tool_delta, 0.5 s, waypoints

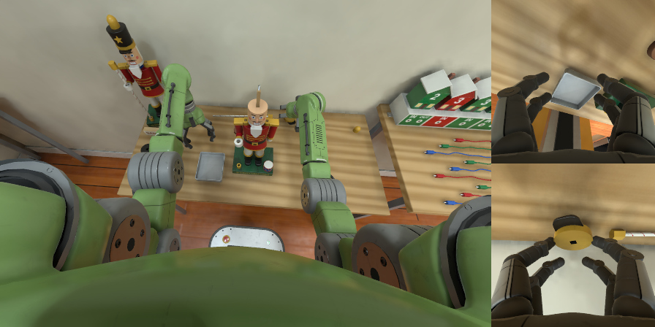R 210 677 585, -3 81 59, -100 0 -4, 53, tips 18 -34 147, 18 35 146, -18 22 145, -18 -22 145. L -188 639 410, 9 97 -23, 93 0 37, 73, tips 18 44 147, 18 -45 147, -18 -44 147, -18 44 146. Base. Camera 733, 0 90 43, 100 0 0

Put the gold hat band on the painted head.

R521507366510501513484t500512498i500483497m500496499r500504499 L499499500500500500501t500500500i500500500m500500500r500500500 B500500500
